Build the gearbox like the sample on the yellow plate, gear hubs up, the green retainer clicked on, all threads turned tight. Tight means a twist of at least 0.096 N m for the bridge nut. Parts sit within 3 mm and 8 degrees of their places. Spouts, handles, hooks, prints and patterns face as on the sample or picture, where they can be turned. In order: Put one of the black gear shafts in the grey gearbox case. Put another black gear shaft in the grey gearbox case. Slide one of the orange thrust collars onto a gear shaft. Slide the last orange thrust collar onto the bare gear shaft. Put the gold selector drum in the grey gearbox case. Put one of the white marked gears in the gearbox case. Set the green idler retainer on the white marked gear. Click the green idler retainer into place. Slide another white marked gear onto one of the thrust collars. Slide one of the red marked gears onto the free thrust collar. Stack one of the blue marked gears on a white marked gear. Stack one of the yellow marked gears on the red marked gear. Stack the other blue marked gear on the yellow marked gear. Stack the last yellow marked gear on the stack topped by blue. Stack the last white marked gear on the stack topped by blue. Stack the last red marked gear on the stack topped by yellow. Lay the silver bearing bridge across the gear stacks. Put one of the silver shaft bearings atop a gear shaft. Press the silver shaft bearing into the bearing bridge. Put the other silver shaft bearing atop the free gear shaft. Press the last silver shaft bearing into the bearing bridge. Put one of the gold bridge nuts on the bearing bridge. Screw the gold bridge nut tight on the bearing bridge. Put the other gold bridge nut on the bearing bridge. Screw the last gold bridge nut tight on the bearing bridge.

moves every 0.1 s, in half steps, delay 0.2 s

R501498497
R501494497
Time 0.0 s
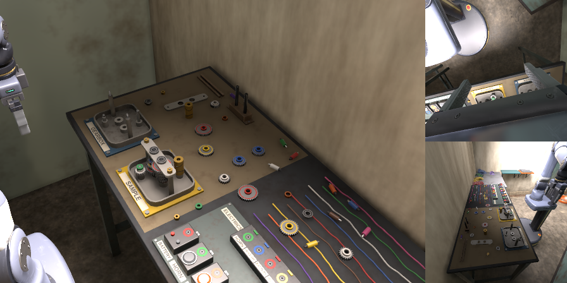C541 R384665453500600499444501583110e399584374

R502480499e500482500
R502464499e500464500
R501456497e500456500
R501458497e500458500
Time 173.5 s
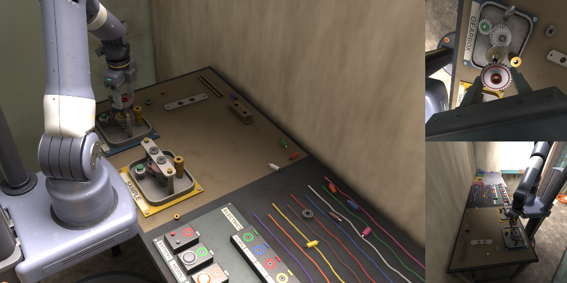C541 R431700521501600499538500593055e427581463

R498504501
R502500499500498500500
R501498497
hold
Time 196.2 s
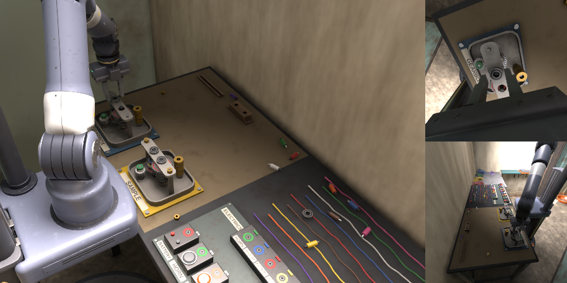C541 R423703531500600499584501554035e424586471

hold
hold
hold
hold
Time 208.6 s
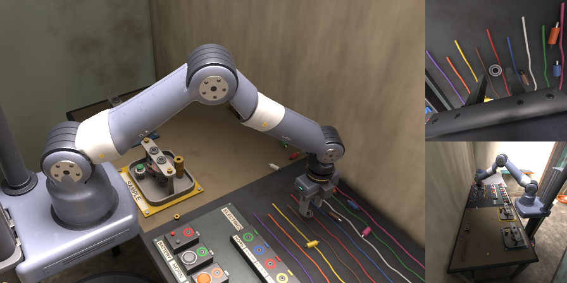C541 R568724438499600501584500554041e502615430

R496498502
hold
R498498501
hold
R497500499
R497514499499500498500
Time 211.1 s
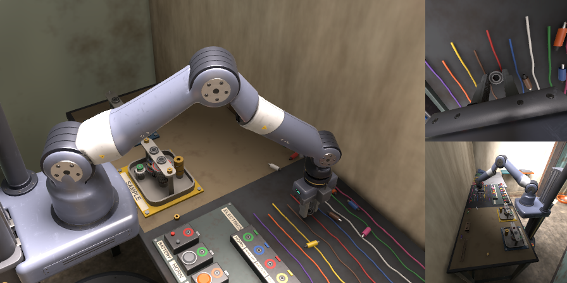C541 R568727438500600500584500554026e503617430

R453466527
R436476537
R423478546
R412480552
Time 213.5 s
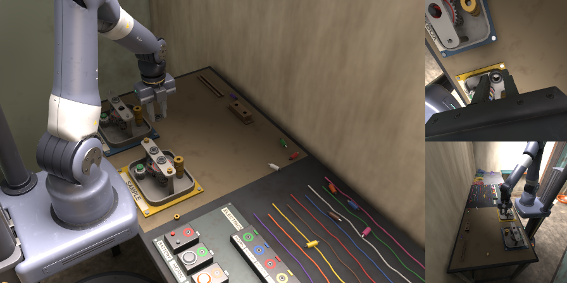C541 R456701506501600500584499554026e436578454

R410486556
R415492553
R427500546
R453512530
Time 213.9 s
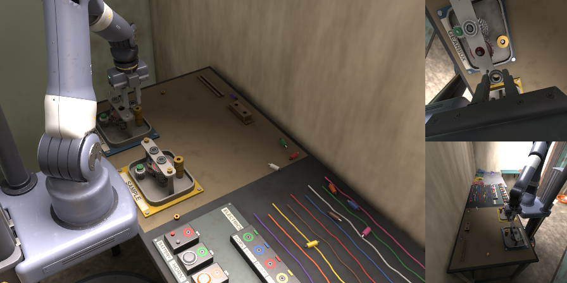C541 R438698516501600499584500554026e431579458

R478518514
R495514503
R500504500
hold
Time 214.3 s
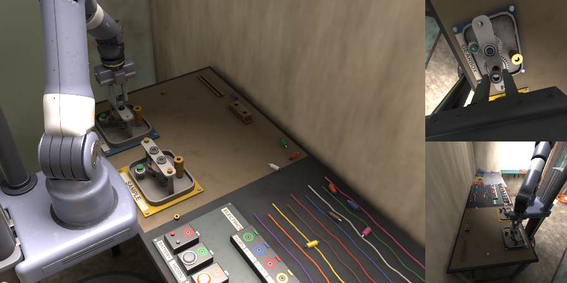C541 R429701522500600499584500554026e427581464

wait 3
R503500496
R504500495
hold
R501498497
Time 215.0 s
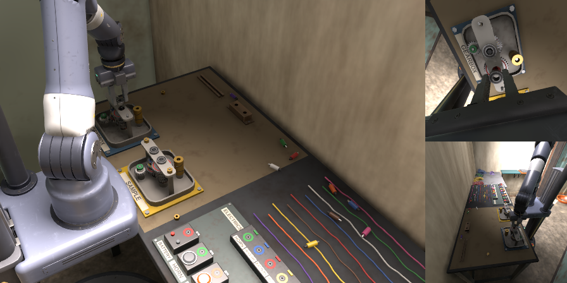C541 R430701522500600499584500554026e427582464

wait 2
R499504498
R499510498
R501514497
R501516497
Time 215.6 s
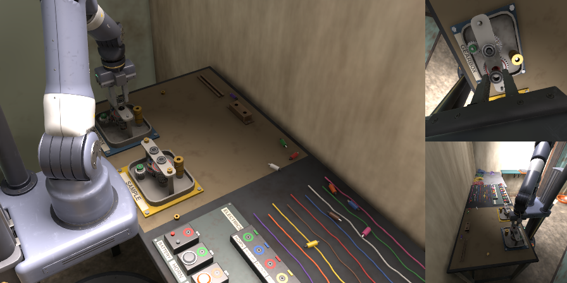C541 R430703522500600499584500554026e427582465

R502512499
R500508500
R500508500
R501508497
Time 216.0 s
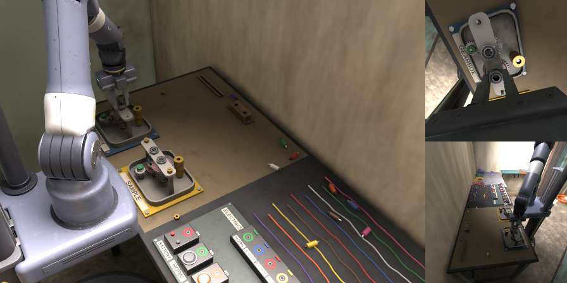C541 R430705522500600499584500554026e427583467

R501504497
hold
hold
R501504497500500500510
R501504497500500500509
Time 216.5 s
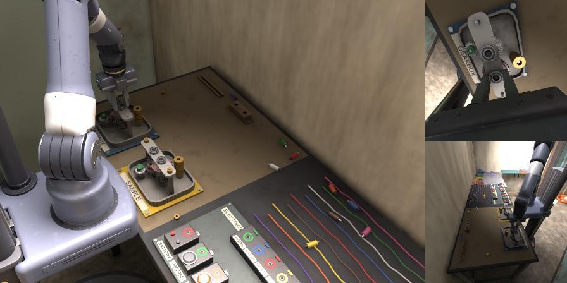C541 R430706522500600499584500554026e427584468

R501502497
hold
hold
hold
R501492497
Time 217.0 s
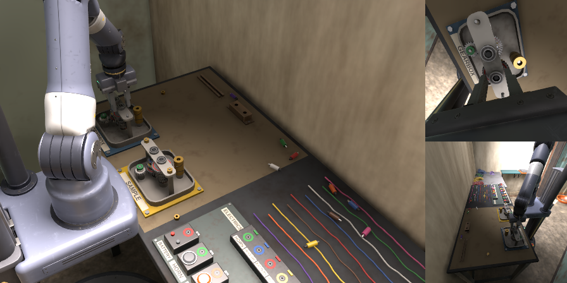C541 R430707522500600499584500554035e427584468

R501486497
R501482497
R501484497
R501490497
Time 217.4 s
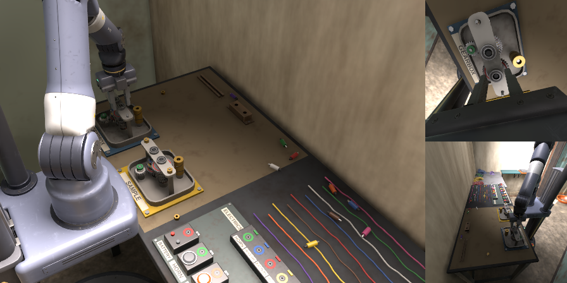C541 R430705522500600499584500554035e427583466

hold
hold
R502498499500500500479
hold
hold
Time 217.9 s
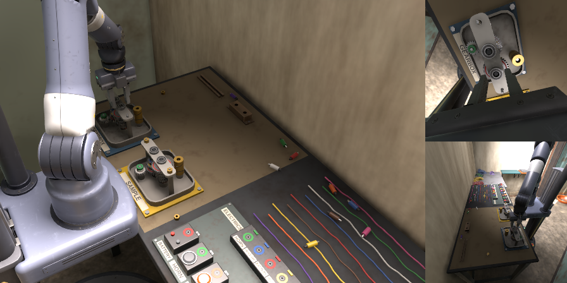C541 R430703522500600499584500554035e427582465

hold
R499500498
R499504498
R501510497
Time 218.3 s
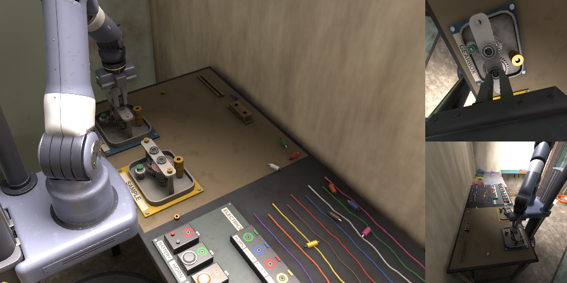C541 R430703522500600499584500554014e427582465

R501514497
R501516497
R501520497
R501524497
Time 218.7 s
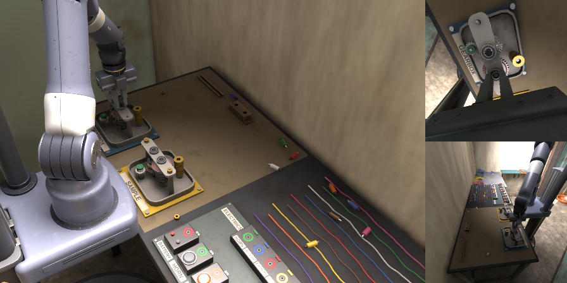C541 R430705522500600499584500554015e427583467

R501526497
R501532497
hold
hold
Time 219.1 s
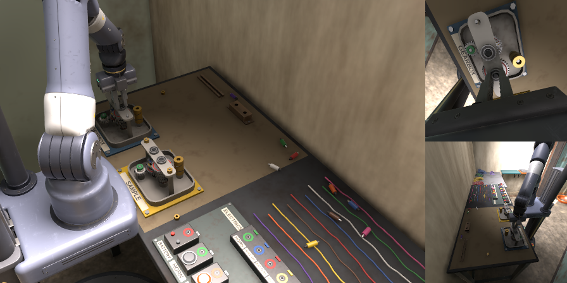C541 R430706522500600500584500554015e427583468

R501520497
R501506497
R502480499
R505454504500498500512
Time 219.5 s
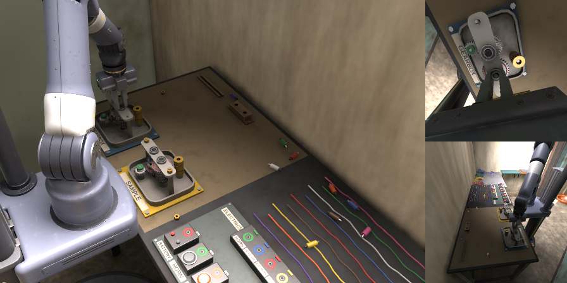C541 R430706522500600499584500554015e427583467

R510454519502492499500
R517478532502486499500
R524504548501482502500
R530518559501480502500
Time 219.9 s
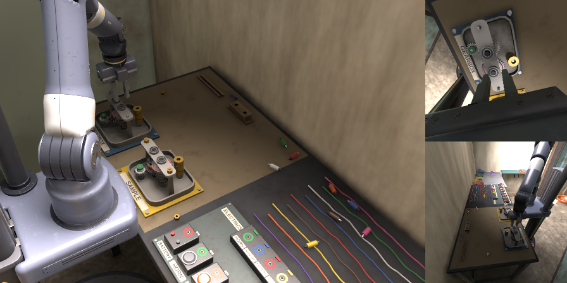C541 R432699526501600500581500559027e428582465

R531524563500478500500
R530526564502476499500
R531528565502472499500
R534530568502466499500
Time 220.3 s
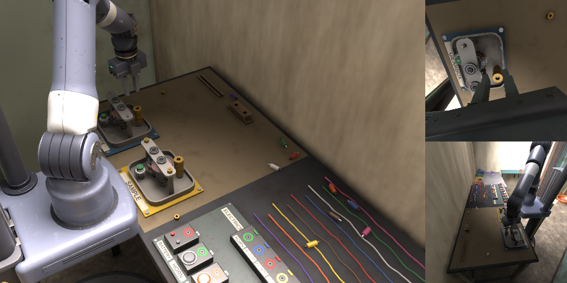C541 R437703538500600500572500570027e430587473

R537534578500464500500
R540536583500466500500
R539538586502466499500
R538536584502466499500
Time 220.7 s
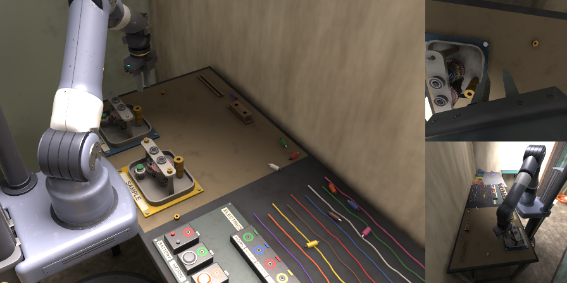C541 R446711557500600499550501587027e436602490

R533532571502468499500
R529528557503470501500
R521526543503478501500
R515528533502488499500
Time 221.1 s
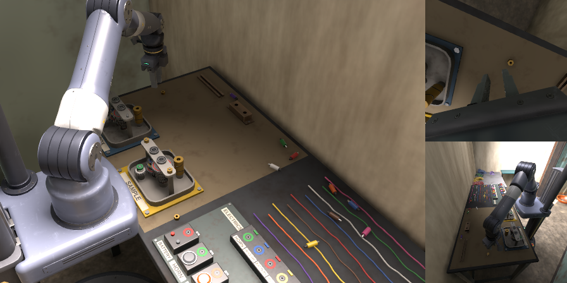C541 R452718572500600500529500596027e439615499

R511528521
R506524511
R502514504
hold
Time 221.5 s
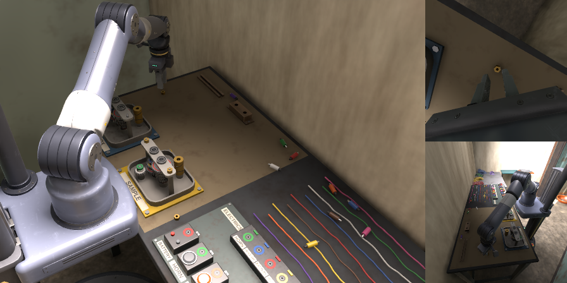C541 R456724578500600500521500598027e441625504

R500498496500500500500
R500498496
R499500498
R499514498
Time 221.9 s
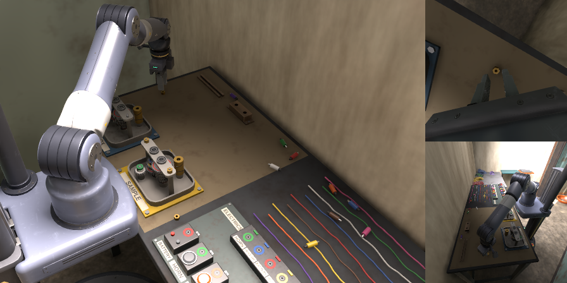C541 R456725579500600500521500598027e442627505

R499528498
R499532498
R499528498
R501516497
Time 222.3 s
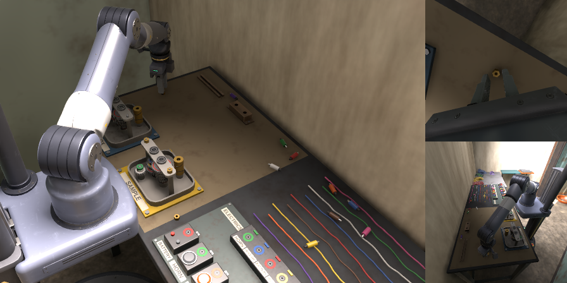C541 R456730579500600500521500598027e442630506

hold
hold
R498498496500500500473
hold
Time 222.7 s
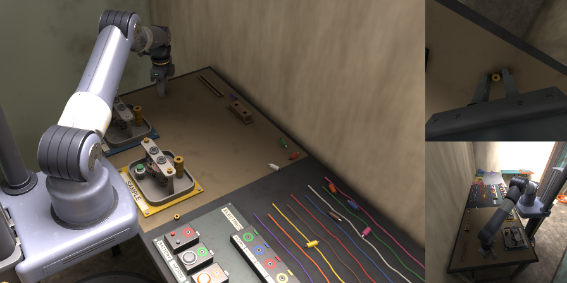C541 R456733579500600500521500598027e442632507

R499498498
hold
hold
hold
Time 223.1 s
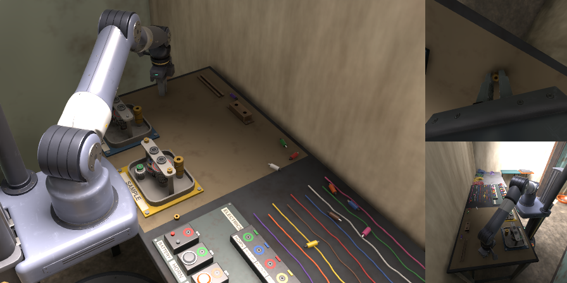C541 R456733579500600500521500598013e442632507

hold
hold
R498498496
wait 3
R499482498
R499466494
R496454484
